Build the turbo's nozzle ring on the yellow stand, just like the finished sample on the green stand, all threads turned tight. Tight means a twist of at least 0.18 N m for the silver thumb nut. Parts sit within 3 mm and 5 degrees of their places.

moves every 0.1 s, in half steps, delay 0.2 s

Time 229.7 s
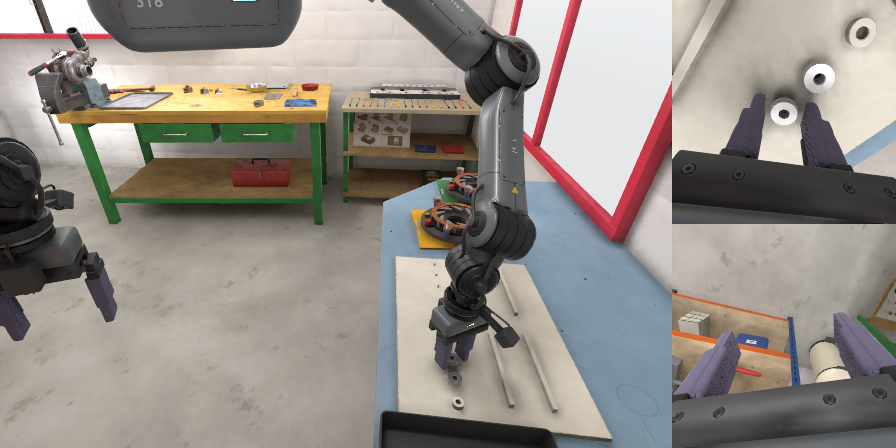C531 R409592339500600500595500530094e340501337 L554649369500600500408500461038e571528420

hold
hold
hold
hold
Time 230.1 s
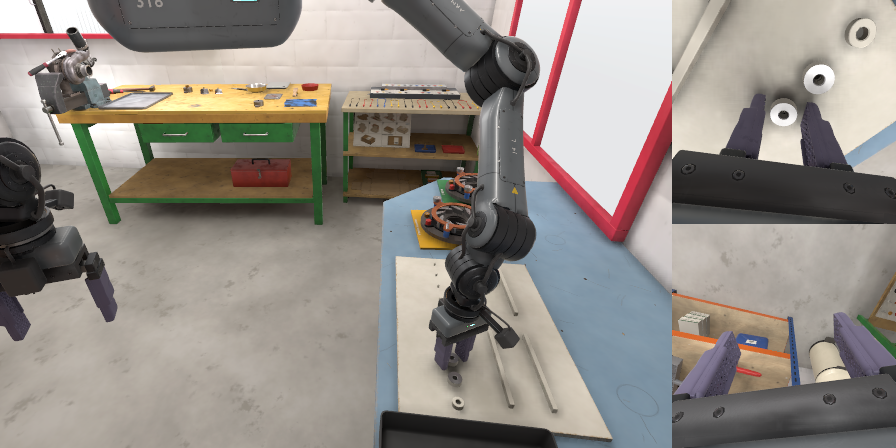C531 R409592339500600500595500530094e340501337 L554650368500600500408500461038e571528420

hold
hold
hold
L500494500
L500482502
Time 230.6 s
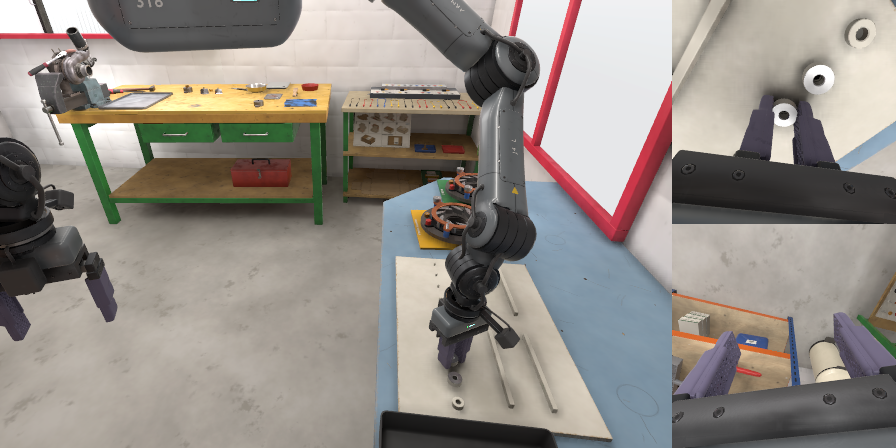C531 R409592339500600500595500530094e340501337 L554650368500600500408500461023e571528420

L503460504500498500500
L506442509500492500500
L515434530500474500500
L527436556500454500500
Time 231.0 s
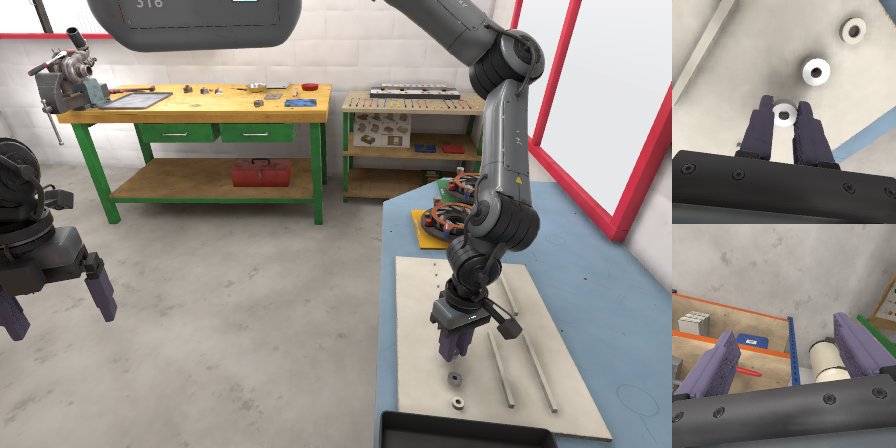C531 R409592339500600500595500530094e340501337 L554643369500600500408500460023e573526422

L540454585502432502500e538446575
L552472605500412502500e534442584
L555488615500404500500
L558498620500400500500
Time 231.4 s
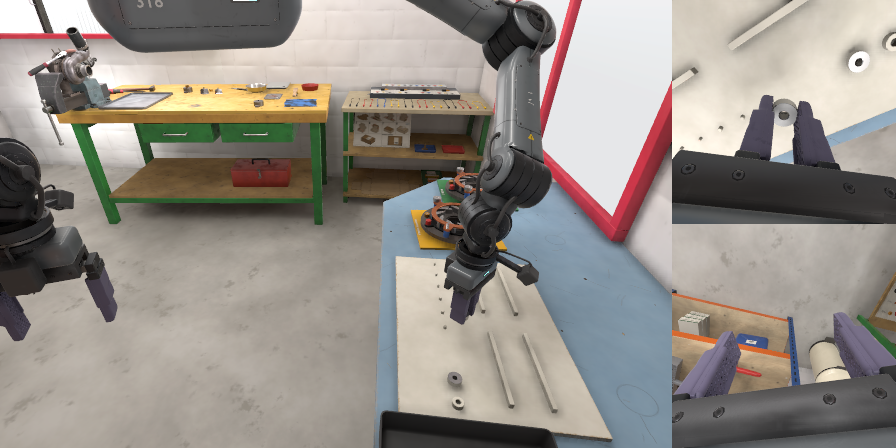C531 R409592339500600500595500530094e340501337 L561631383500600500433500426023e581515435

L558500618500398500500
L560500618500400500500
L558500618500400500500
L558500620500400500500
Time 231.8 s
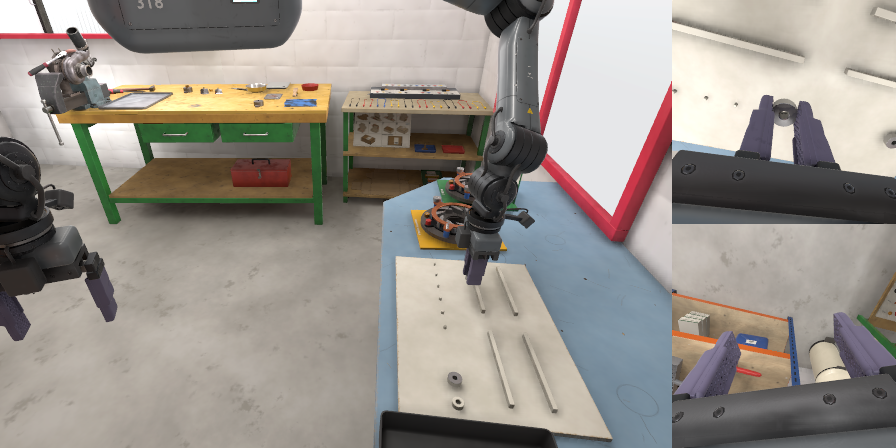C531 R409592339500600500595500530094e340501337 L574630410500600500503500400023e586503452

L558500618500400500500
L558500618500398500500
L558500620500398500500
L558500620500400500500
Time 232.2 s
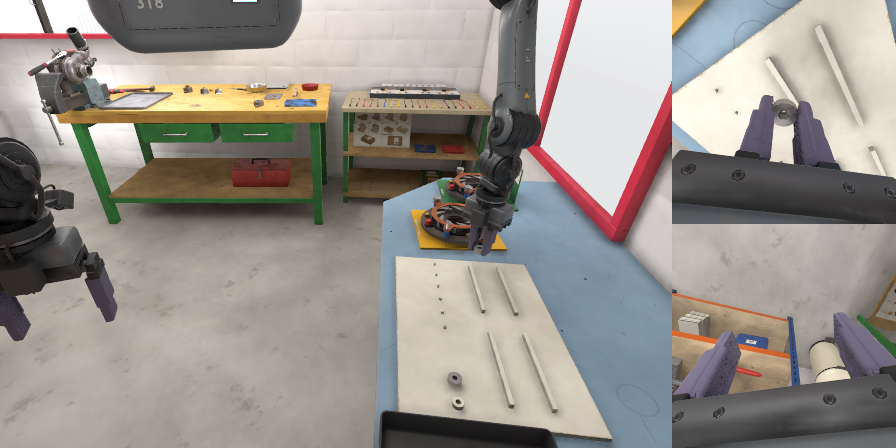C531 R409592339500600500595500530094e340501337 L587630436500600500572500430023e587491461

L558500618500400500500
L560500618500398500500
L557502616500400500500
L555504613500406500500
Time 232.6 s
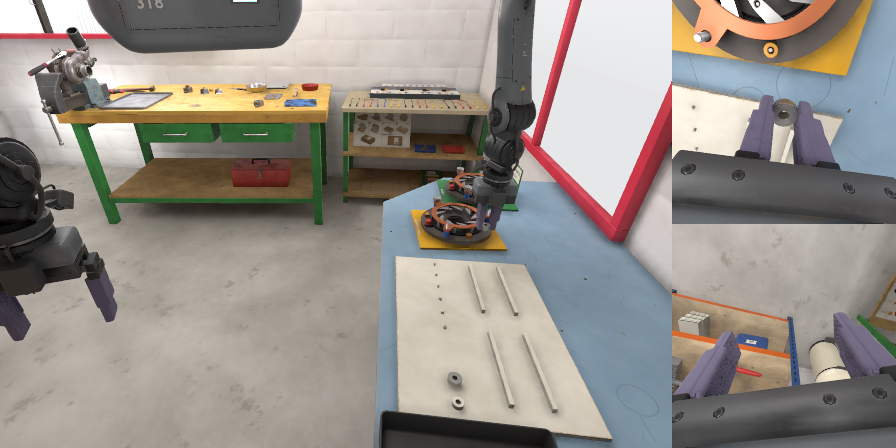C531 R409592339500600500595500530094e340501337 L600630462500600500600500501023e587486464

L546506598500418498500
L537504579502432498500
L525502553502454500500
L515502530500472500500
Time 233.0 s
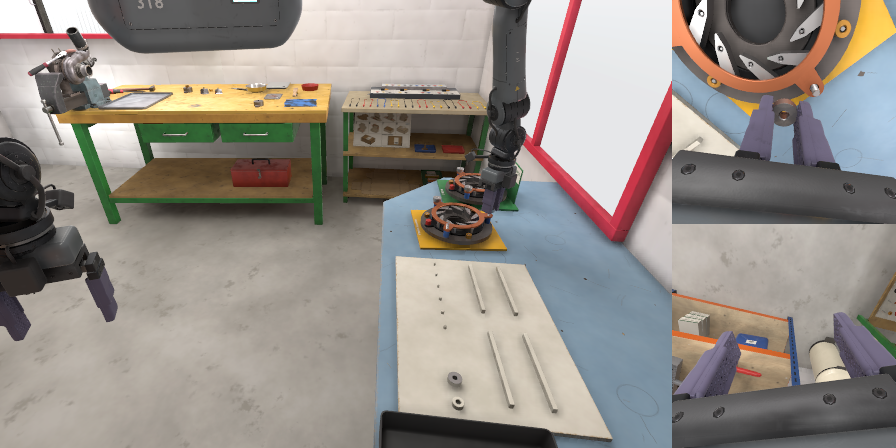C531 R409592339500600500595500530094e340501337 L611631486500600500578500563023e585491466

L506502513500486500500
hold
hold
L502502500
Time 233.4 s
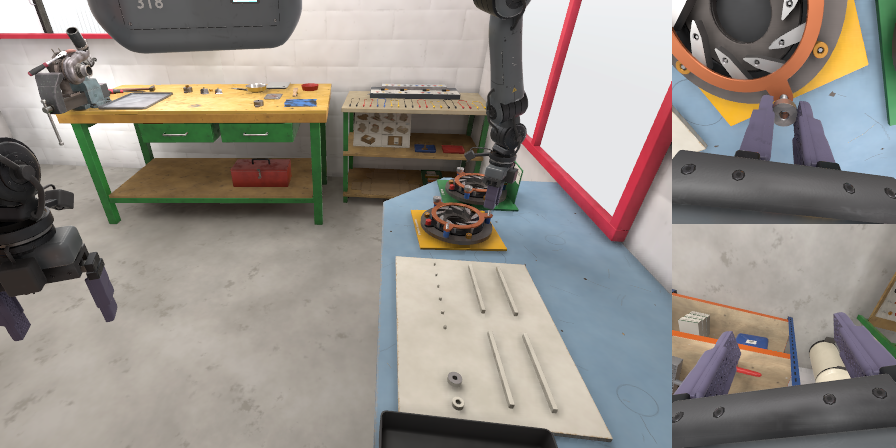C531 R409592339500600500595500530094e340501337 L614632492500600500565500576023e584495468

L500506500
L500512498
L500516498
L500518500
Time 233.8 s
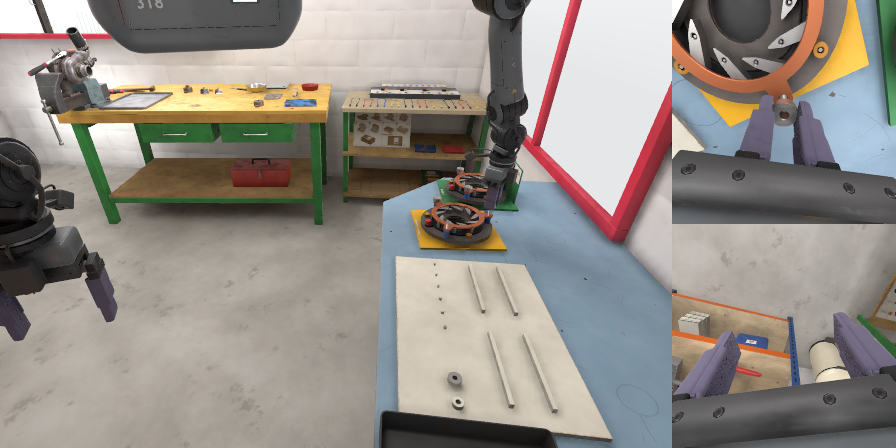C531 R409592339500600500595500530094e340501337 L614633492500600500565500576023e584496468

L500516500
L500510500
L502504500
hold
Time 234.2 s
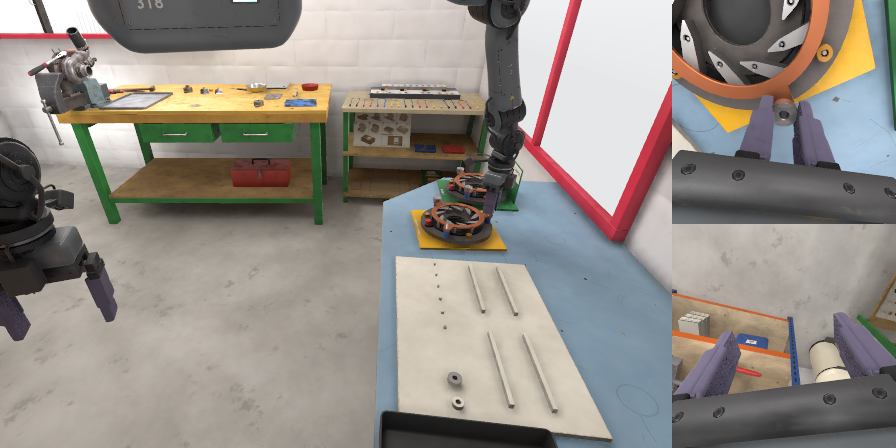C531 R409592339500600500595500530094e340501337 L614636491500600500565500576023e582500469

hold
L500502500500528500500
L500502500500562500500
L500502500500588500500
L500502500500606500500
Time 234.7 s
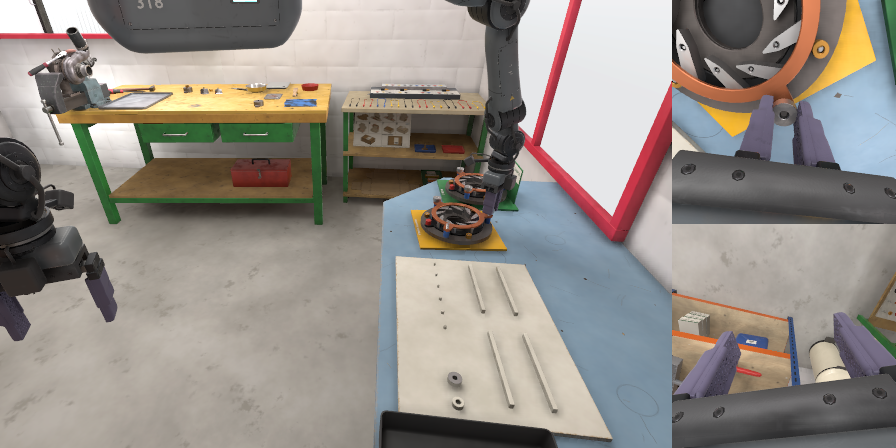C531 R409592339500600500595500530094e340501337 L614636491500600500575500566023e582500469

L500502500500612500500e502508489
L500502500500614500500
L500502500500614500500
L500502500500614500500
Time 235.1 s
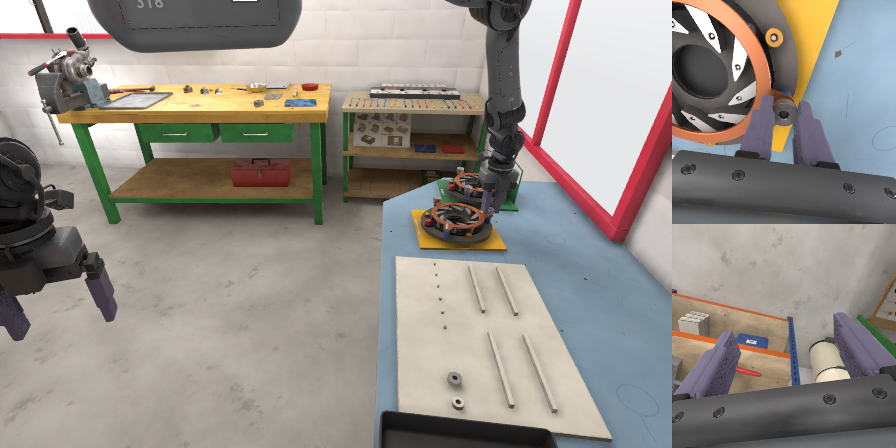C531 R409592339500600500595500530094e340501337 L614636491500600500600500493023e583500467

L500502500500614500500
L500502500500614500500
L500502500500616500500
L500502500500616500500
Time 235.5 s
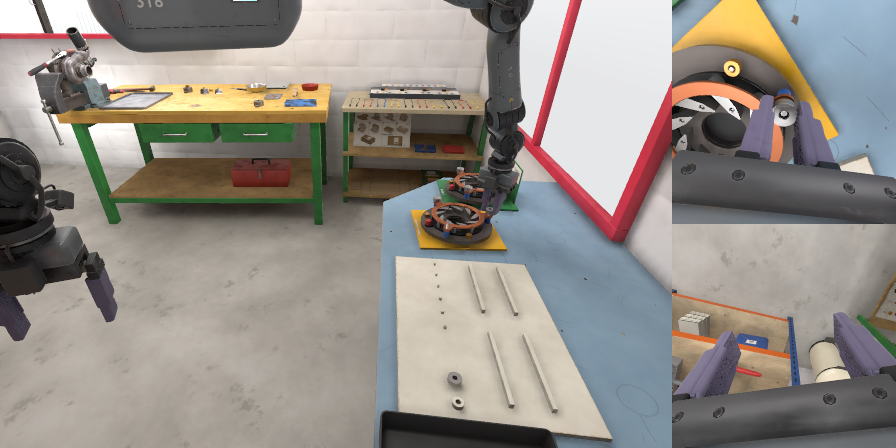C531 R409592339500600500595500530094e340501337 L614636491500600500559500420023e583501466

L500502500500614500500
L500502500500614500500e502510486
L500502500500614500500
L500502500500614500500
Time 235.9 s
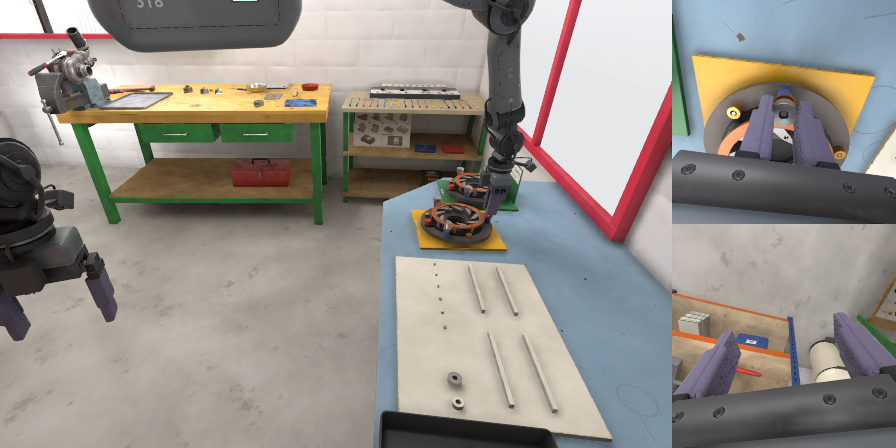C531 R409592339500600500595500530094e340501337 L614637491500600500477500403023e583501465

L500502500500614500500e500504502
L500502500500614500500
L500502500500614500500e499502504
L500502500500614500500
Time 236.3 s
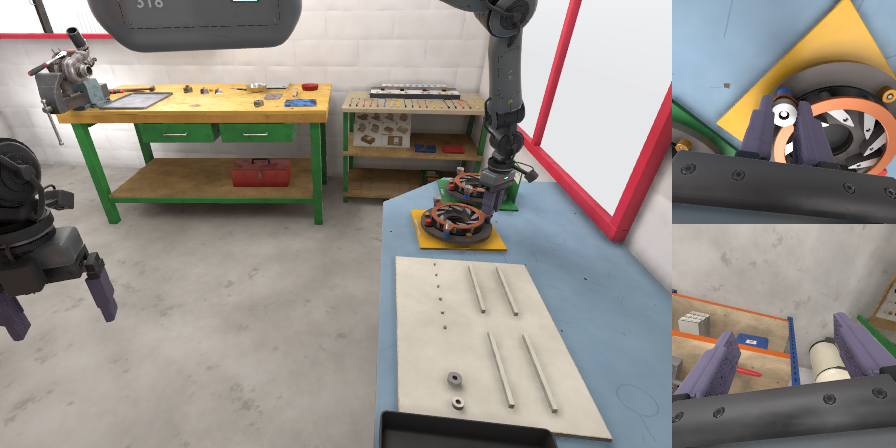C531 R409592339500600500595500530094e340501337 L614637491500600500411500455023e583502463

L500502500500612500500
L500502500500612500500e500502502
L500502500500614500500
L500502500500612500500
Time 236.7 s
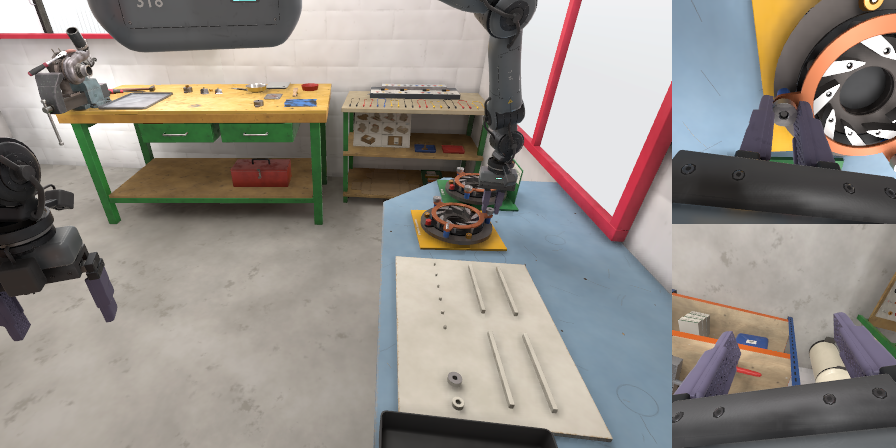C531 R409592339500600500595500530094e340501337 L614637491500600500408500538023e583503463

L500502500500594500500
L500502500500574500510
L500502500500542500509
hold
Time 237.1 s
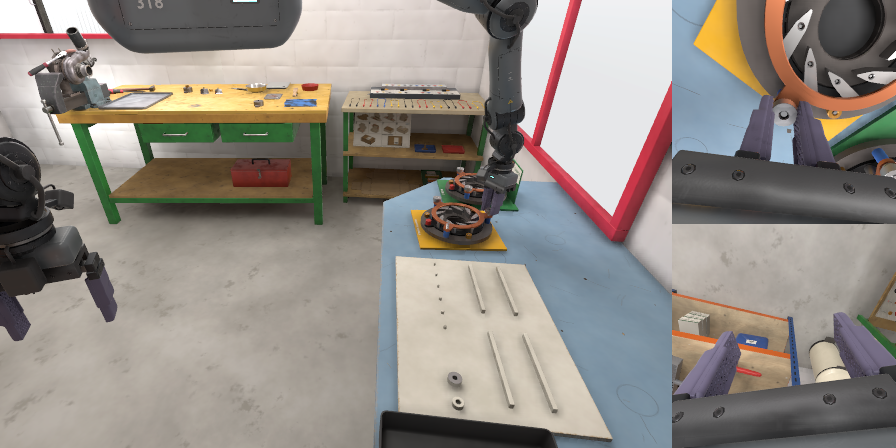C531 R409592339500600500595500530094e340501337 L614637491500600500466500594023e584503462

L500502500500502500500
hold
hold
hold
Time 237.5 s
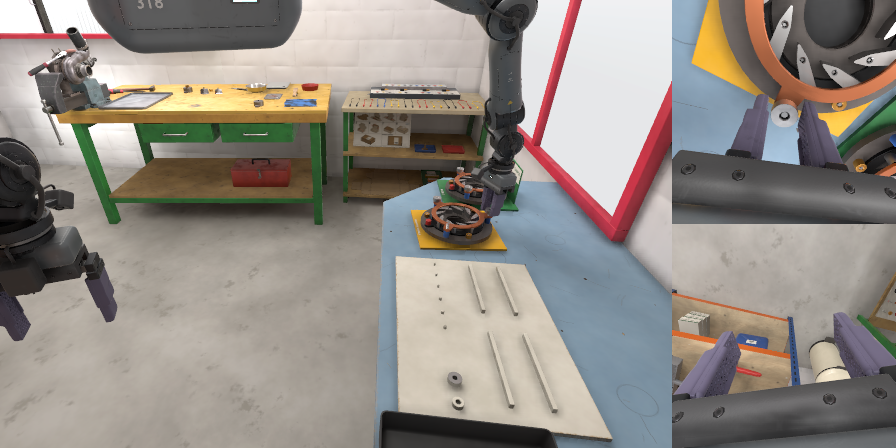C531 R409592339500600500595500530094e340501337 L614637491500600500472500596032e583504462

hold
L500498500500470500500
L500498500500438500500
L500500502500416500500
L500502500500400500500
L500500500500394500500
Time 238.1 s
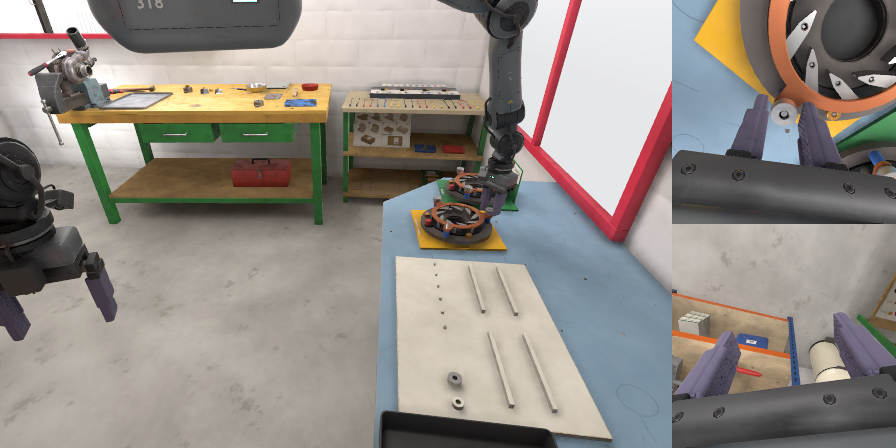C531 R409592339500600500595500530094e340501337 L614637491500600500444500583032e583503462

L500500498500392500500
L500500500500392500500
L500500500500392500500
L500500500500392500500
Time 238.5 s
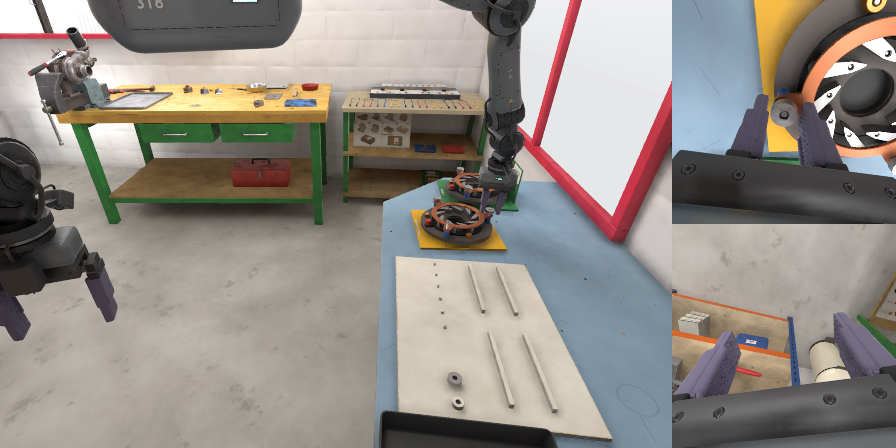C531 R409592339500600500595500530094e340501337 L614637491500600500401500516032e583502464

L500500500500392500500
L500500500500390500500
L500500500500392500500
L500500500500392500500
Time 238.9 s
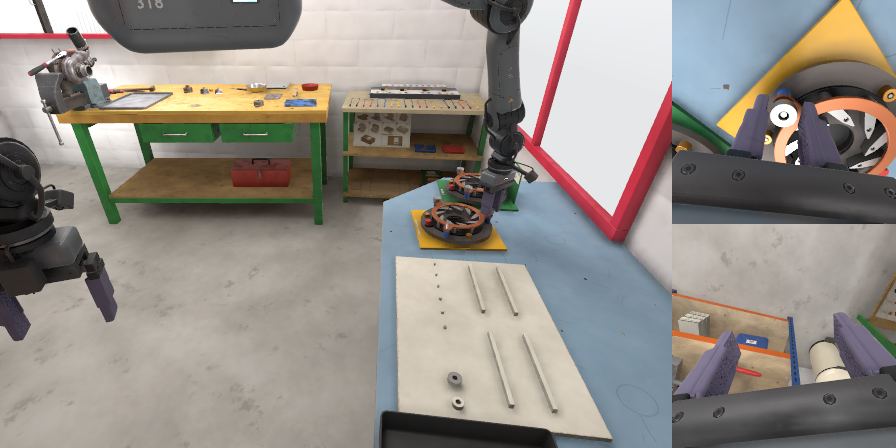C531 R409592339500600500595500530094e340501337 L614637491500600500422500438032e583501466

L500500500500392500500
L500500500500392500500
L500500500500392500500
L500500500500392500500
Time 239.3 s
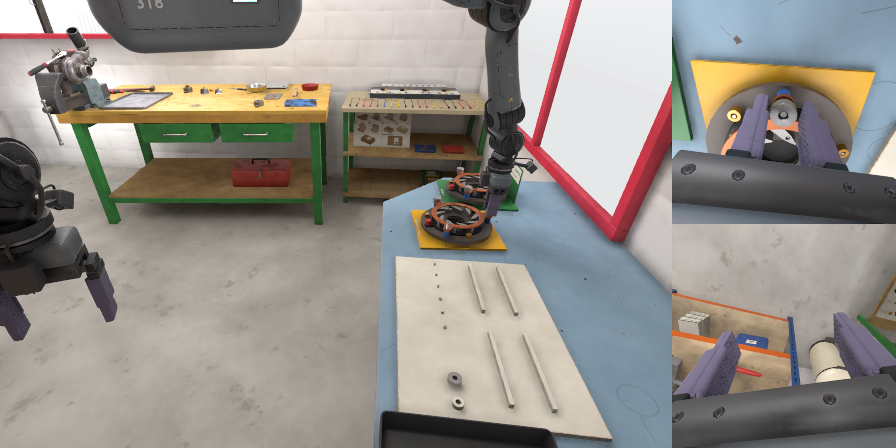C531 R409592339500600500595500530094e340501337 L614637491500600500493500400032e582501468

L500500500500392500500
L500500500500392500500
L500500500500390500500
L500500500500392500500
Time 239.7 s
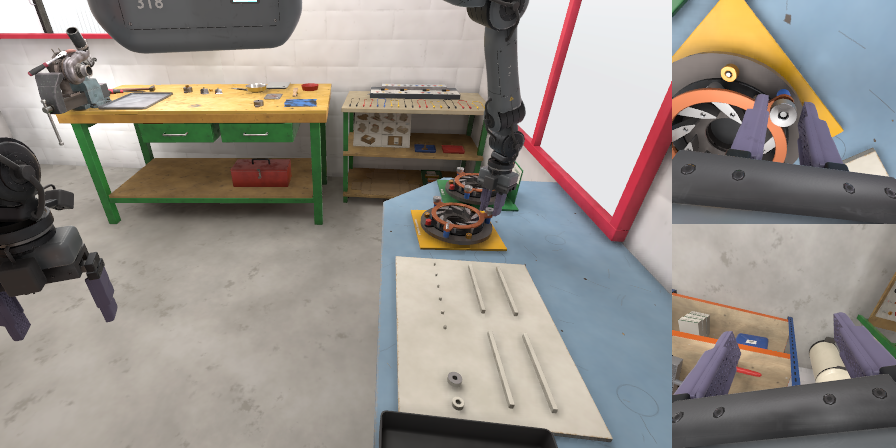C531 R409592339500600500595500530094e340501337 L614637491500600500569500427032e582500469

L500500500500392502500
L500500500500392500500
L500500500500392500500
L498500500500392500500e500500500
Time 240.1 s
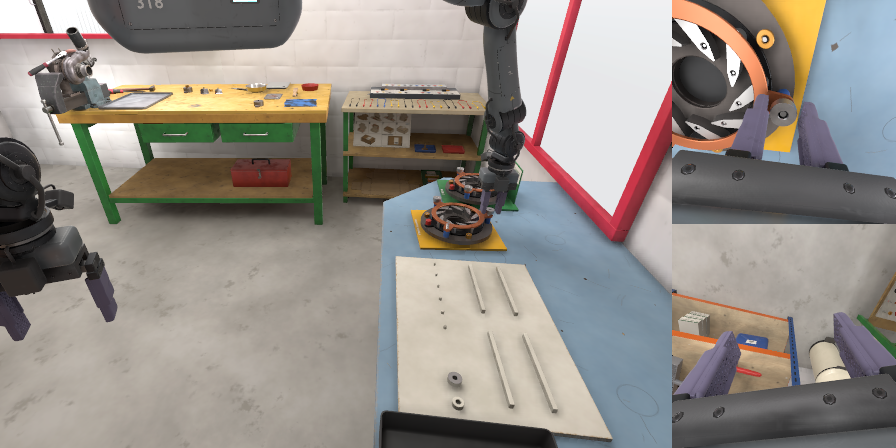C531 R409592339500600500595500530094e340501337 L614637491500600500600500502032e582500470

L500500500500394500500
L502500498500408500500
L500500502500430500468
L498500500500460500500
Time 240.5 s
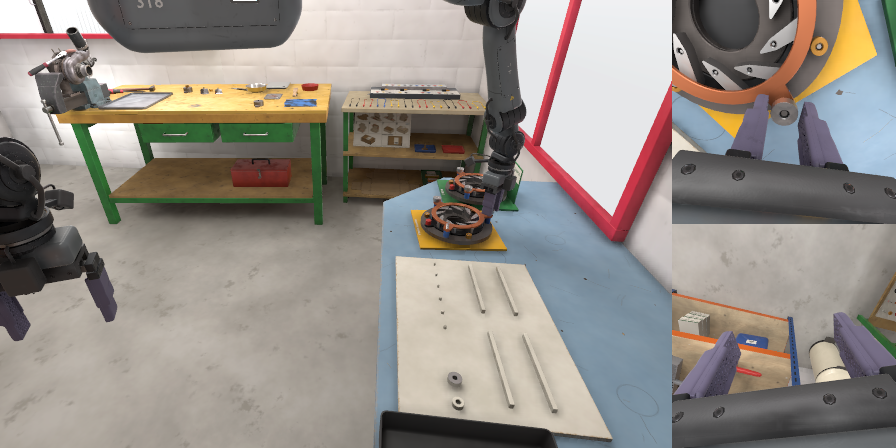C531 R409592339500600500595500530094e340501337 L614637491500600500568500573032e581500471

hold
hold
L502500500
hold
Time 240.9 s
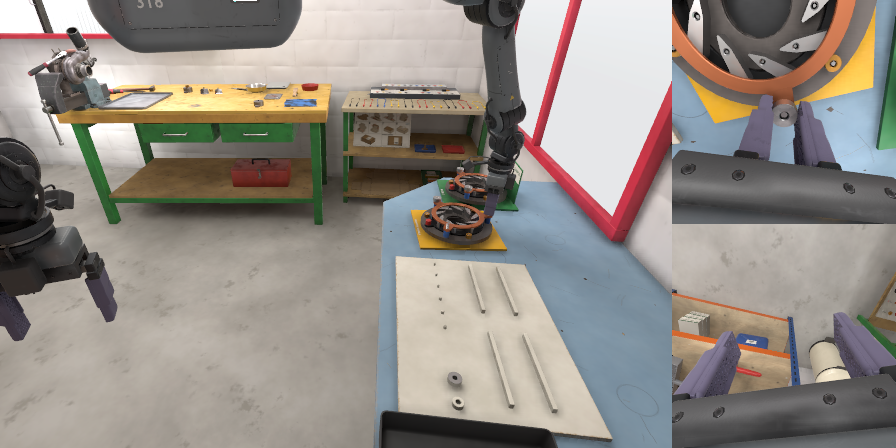C531 R409592339500600500595500530094e340501337 L614637491500600500547500588024e581500471

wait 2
L502500500500530500500
L502500500500564500500
L502500500500590500500
L502500500498608500500
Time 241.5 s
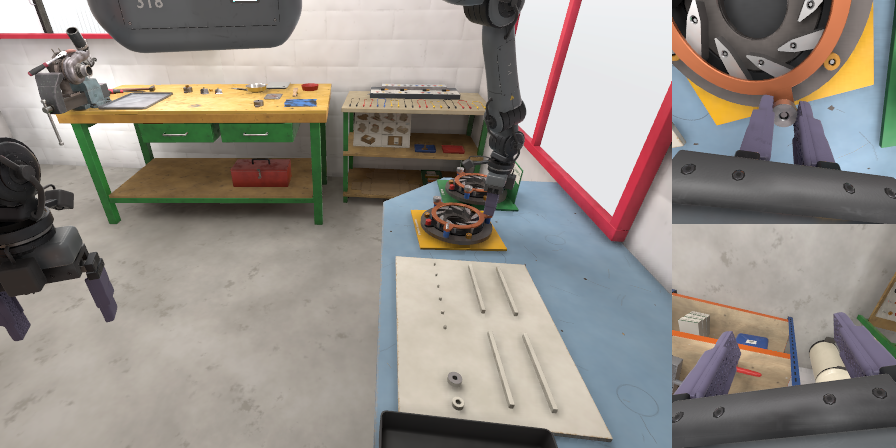C531 R409592339500600500595500530094e340501337 L614637491500600500555500583023e581500471

L502500500498616500500
L502500500500616500500
L502500500500616500500
L500500500500618500500
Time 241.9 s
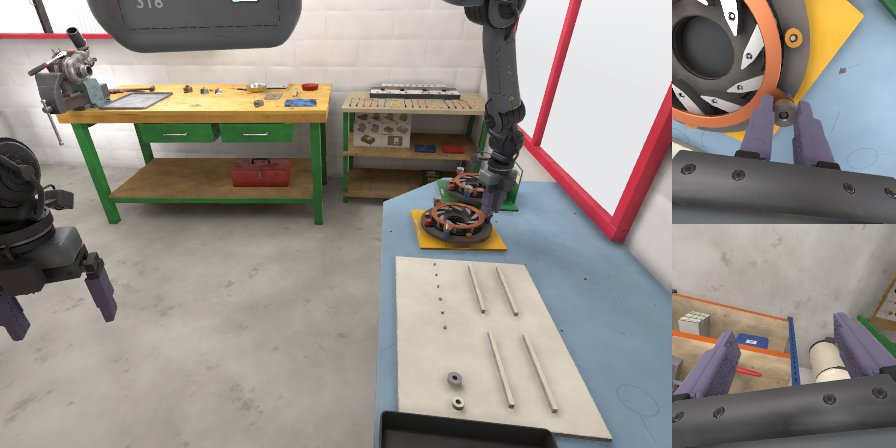C531 R409592339500600500595500530094e340501337 L614637492500600500598500521023e581500470

L500500500500618500500
L500500500500616500500
L500500500500616500500
L500500500500616500500
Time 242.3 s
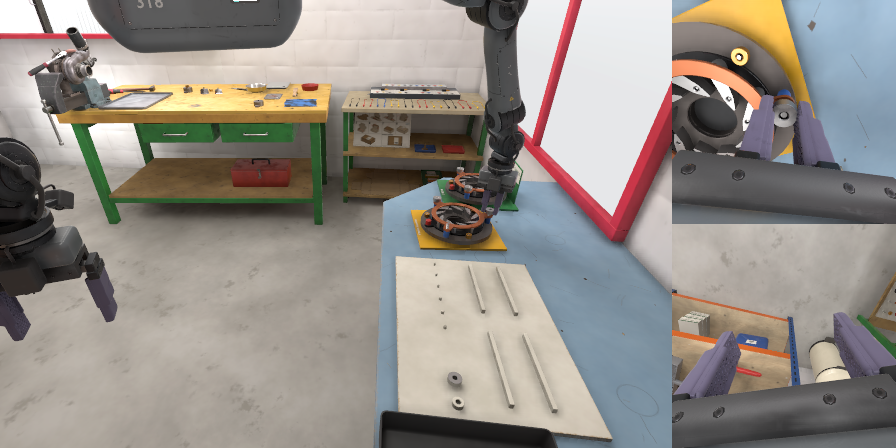C531 R409592339500600500595500530094e340501337 L614637491500600500570500429023e582501469

L500500500500616500500
L500500500500616500500e504504487
L500500500500616500500
L500500500500616500500
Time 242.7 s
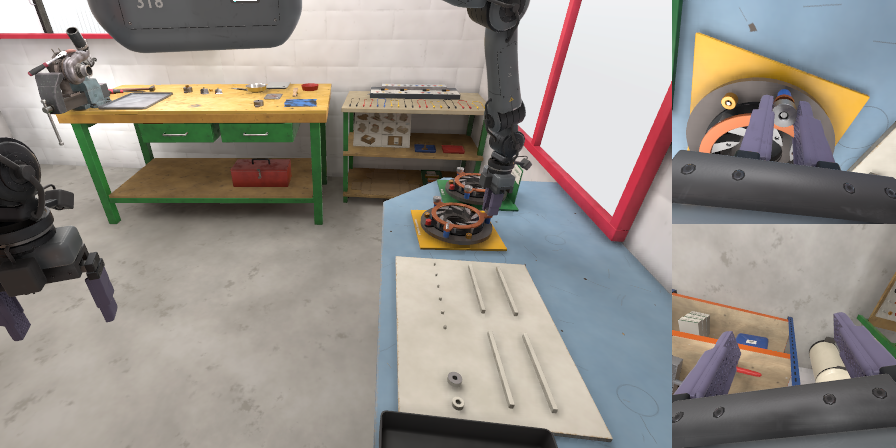C531 R409592339500600500595500530094e340501337 L614637491500600500500500400023e582501468

L500500500500618500500
L500500500500618500500
L500500500500616500500
L500500500500616500500
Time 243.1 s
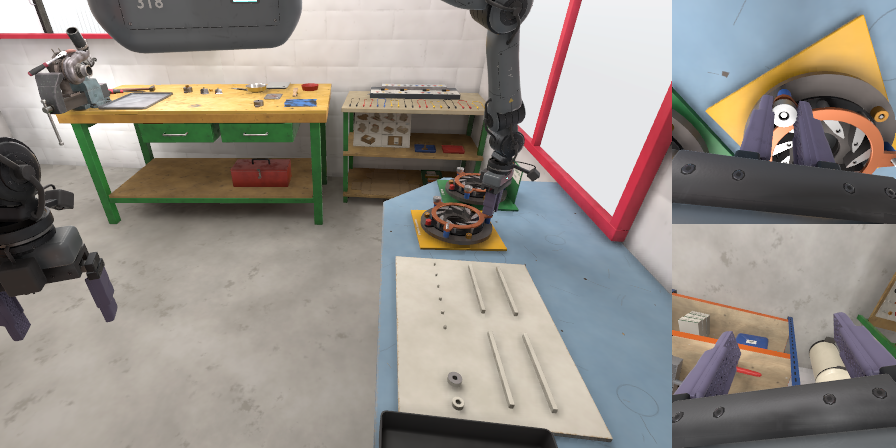C531 R409592339500600500595500530094e340501337 L614637491500600500416500447023e583502466

L500500500500616500500
L500500500500616500500
L500500500500616500500
L500500500500614500500
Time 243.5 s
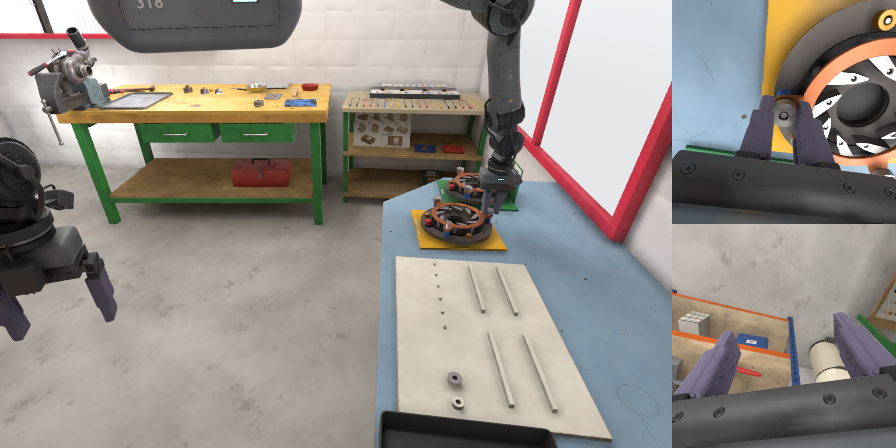C531 R409592339500600500595500530094e340501337 L614637491500600500402500521023e583502465

L502500500500598500500e502510486
L502500500500576500510
L502500500500544500509
hold
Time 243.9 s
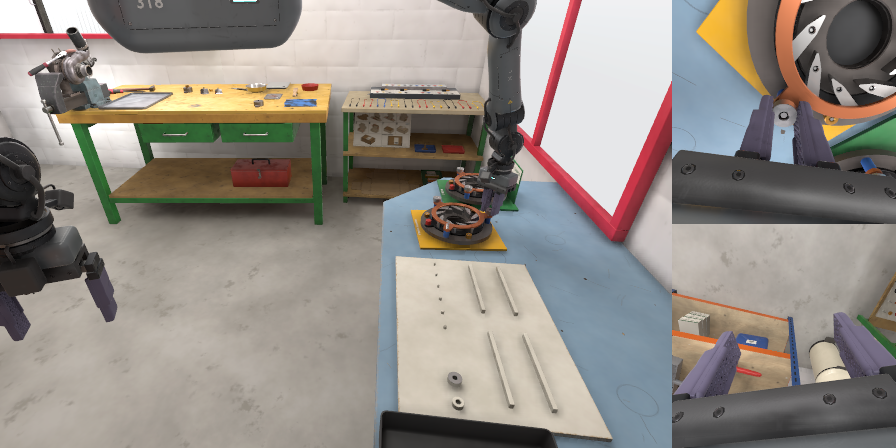C531 R409592339500600500595500530094e340501337 L614637491500600500450500586023e583503463

hold
hold
hold
hold
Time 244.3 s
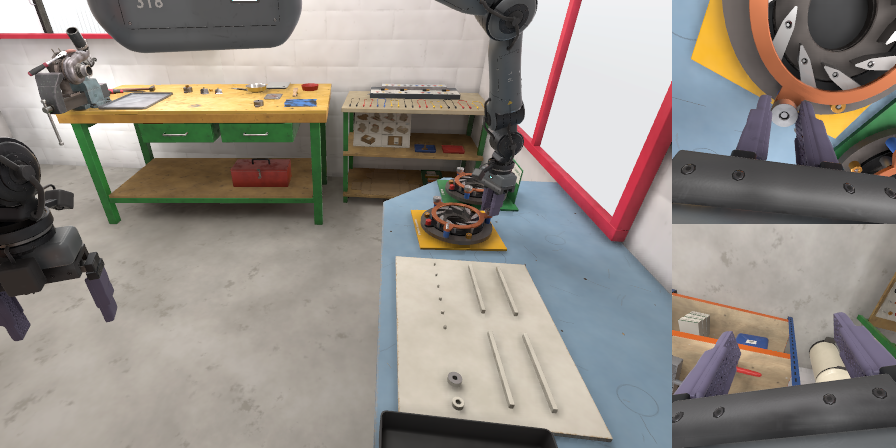C531 R409592339500600500595500530094e340501337 L614637491500600500468500595033e583504462

hold
hold
L498500500500472500500
L498500500500440500500
L500500500500414500500
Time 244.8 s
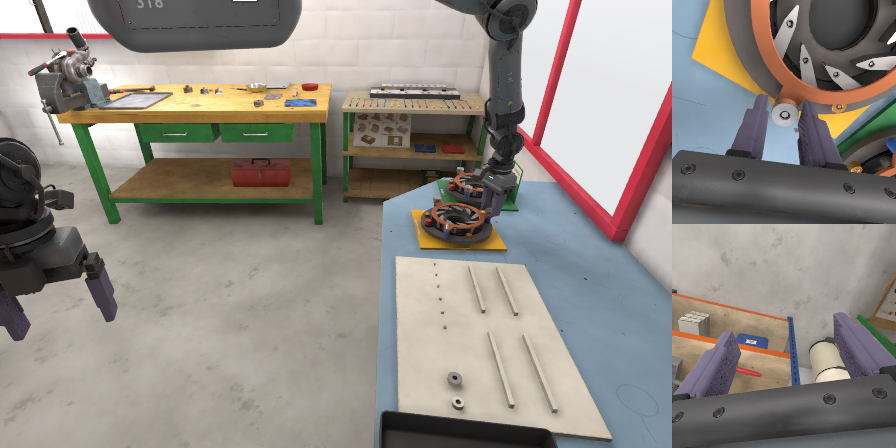C531 R409592339500600500595500530094e340501337 L614637491500600500467500594032e583504462

L502500500500400500500
L500500500500394500500
L500500500500392500500
L500500500500392500500
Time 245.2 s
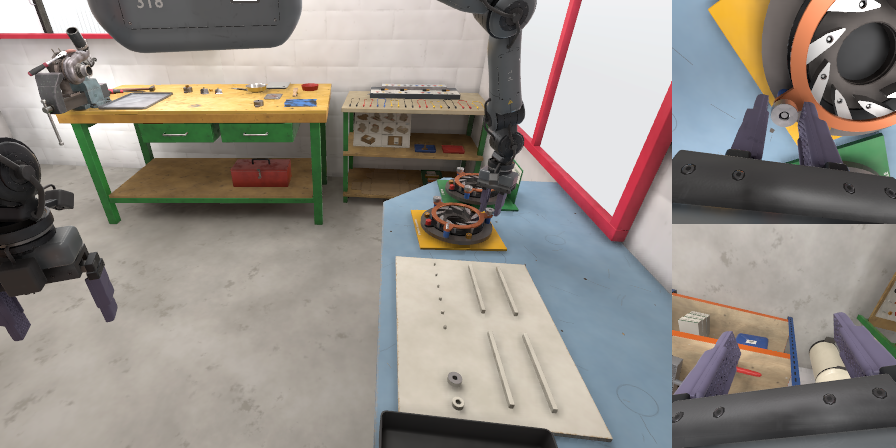C531 R409592339500600500595500530094e340501337 L614637491500600500419500559032e583503463

L500500500500392500500
L500500500500392500500
L500500500500392500500
L500500500500392500500
